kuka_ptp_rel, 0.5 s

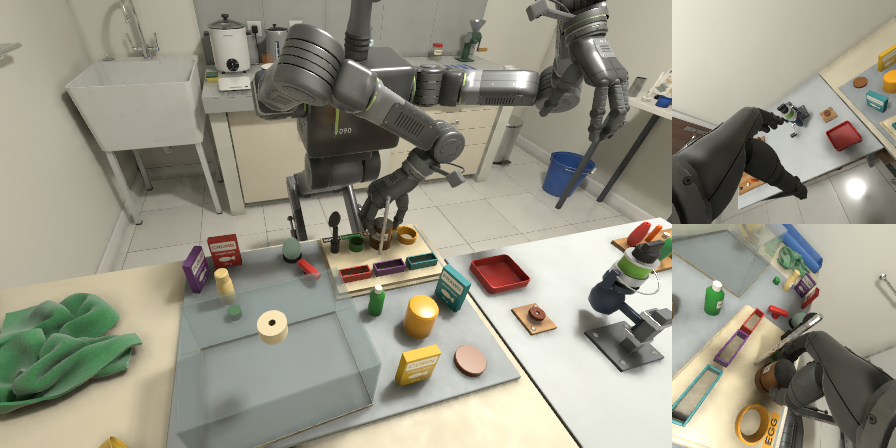R joints 124 -1 -118 100 -65 98 0, 386 -43 80, 0 -3 -100, -5 -100 3, 39, tips 15 19 124, 24 72 125, 6 73 125, -10 43 56, -22 42 51. L joints 104 54 -47 109 77 -111 46, 465 275 326, 0 0 -100, -100 0 0, 96, tips 15 12 123, 21 -106 124, 4 -106 125, -13 -107 122, -28 -104 102. Torso joints 204. Base. Camera 886 -328 550, -73 25 -64, 31 95 2

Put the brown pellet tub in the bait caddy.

R: PTP_REL {A1 -0.35, A2 0.18, A3 0.15, A4 0.02, A5 -0.35, A6 0.19, A7 0.12}
R: GRIP(37.7)
R: SET_thumb({thumb_x -1.5, thumb_y -16.8, thumb_z 3.0})
R: SET_index({index_x 0.9, index_y 8.5, index_z 1.0})
R: SET_middle({middle_x 0.2, middle_y 9.5, middle_z 2.3})
